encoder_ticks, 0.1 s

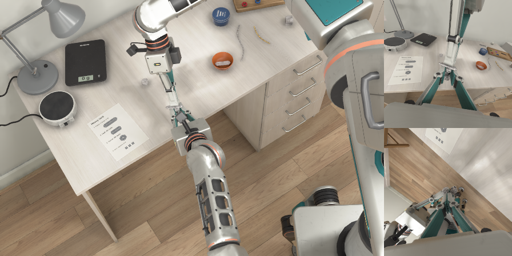R joints -53 120 56 86 155 -91 49, 583 -392 183, -15 40 -90, -15 -91 -38, 0. L joints 78 -13 -86 69 -149 32 17, 576 -376 153, 31 -85 -43, -94 -34 0, 15. Torso joints 168. Camera 469 386 1372, 5 -50 -87, -100 2 -6
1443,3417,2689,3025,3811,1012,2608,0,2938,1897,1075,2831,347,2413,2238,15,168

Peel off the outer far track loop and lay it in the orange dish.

1449,3417,2688,3020,3818,1001,2609,0,2937,1897,1074,2831,347,2413,2238,0,169
